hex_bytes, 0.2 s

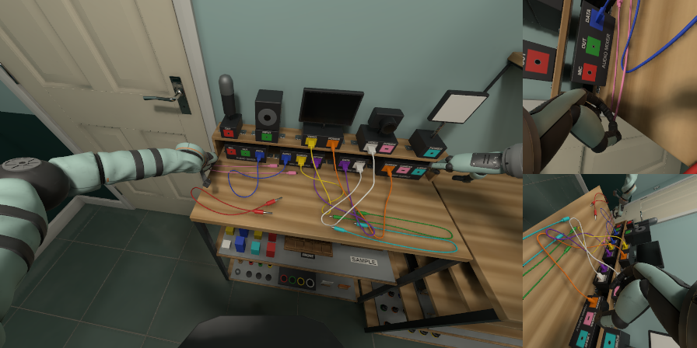R 456 367 316, 21 90 38, -88 0 48, 15, tips 14 20 91, 14 59 92, 5 37 62. L -204 537 500, -37 90 23, -54 0 -84, 0, tips 15 -30 91, 17 -41 91, 6 -38 53. Base. Head 0 41. Camera 1365, 0 75 66, 100 0 0

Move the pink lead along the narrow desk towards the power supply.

800800800800800800D088008008008008008008008008006EA8A17BC8087FF812FE47F48328157F87D3823800800800800800800800800
